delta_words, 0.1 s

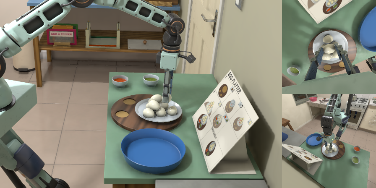R 134 714 1327, 0 100 -2, -22 -2 -97, 48. Camera 819, 2 48 88, 100 -5 0

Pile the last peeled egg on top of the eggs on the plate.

R down 9 near 1 close 1
